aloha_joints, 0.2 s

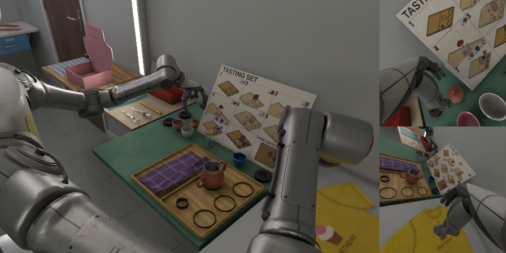R joints 47 77 -32 107 100 -66 -17, 626 -358 211, 0 1 -100, 59 81 1, 65, tips 12 11 134, 26 91 135, 7 92 135, -11 43 71. L joints 40 39 -24 94 35 -79 30, 750 302 87, 2 0 -100, -100 8 -2, 63, tips 12 -11 134, 26 -91 135, 7 -90 136, -11 -43 71. Torso joints 662. Base. Camera 143 -686 698, 43 74 -52, 86 -52 -2
[0.694, 0.679, -0.428, 1.649, 0.606, -1.373, 0.518, 0.61, 0.012, -0.011, 0.134, 0.026, -0.091, 0.135, 0.007, -0.090, 0.136, -0.011, -0.043, 0.071, 0.816, 1.347, -0.559, 1.871, 1.750, -1.159, -0.296, 0.62, 0.012, 0.011, 0.134, 0.026, 0.091, 0.135, 0.007, 0.092, 0.135, -0.011, 0.043, 0.071, 0.662, 0.000, 0.000, 0.000]

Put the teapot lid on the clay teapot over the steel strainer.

[0.691, 0.669, -0.432, 1.646, 0.582, -1.368, 0.537, 0.61, 0.012, -0.011, 0.134, 0.026, -0.091, 0.135, 0.007, -0.091, 0.136, -0.011, -0.043, 0.071, 0.815, 1.347, -0.558, 1.871, 1.750, -1.159, -0.297, 0.62, 0.012, 0.011, 0.134, 0.026, 0.092, 0.135, 0.007, 0.092, 0.135, -0.011, 0.043, 0.071, 0.662, 0.000, 0.000, 0.000]
